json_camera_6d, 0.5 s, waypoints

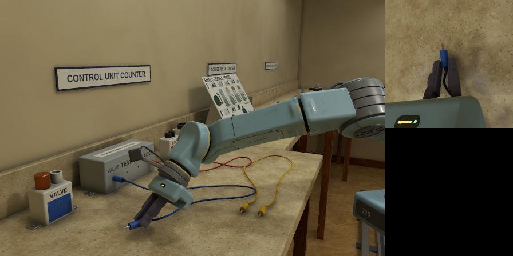R -99 176 629, -59 74 -32, -55 -8 83, 12. Camera 336, 0 -98 -21
{"arm": {"position": [-0.099, 0.176, 0.629], "rotation": [-0.593, -0.664, -0.456, -0.552, -0.077, 0.830], "gripper": 0.012}}

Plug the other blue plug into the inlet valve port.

{"arm": {"position": [-0.126, 0.153, 0.630], "rotation": [-0.724, -0.689, -0.037, -0.265, 0.228, 0.937], "gripper": 0.000}}
